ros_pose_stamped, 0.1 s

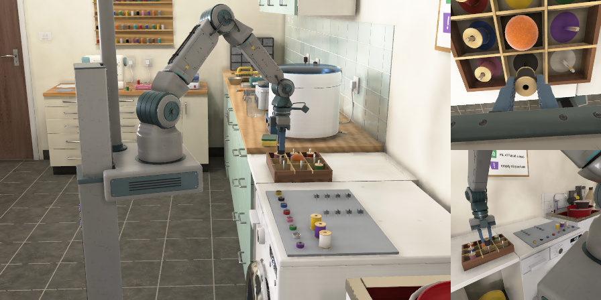R 547 157 105, 0 0 -100, -24 -97 0, 30. Base. Camera -198 -1643 624, 27 93 -27, 96 -28 0
pose: {position: {x: 0.5473, y: 0.1565, z: 0.1048}, orientation: {x: 0.993, y: -0.122, z: -0.001, w: 0.001}}
gripper: {position: 0.0297}
base: {forward: 0.0000, left: 0.0000, turn_left: 0.000}

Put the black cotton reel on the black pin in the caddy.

pose: {position: {x: 0.5472, y: 0.1568, z: 0.0885}, orientation: {x: 0.993, y: -0.122, z: -0.001, w: 0.001}}
gripper: {position: 0.0197}
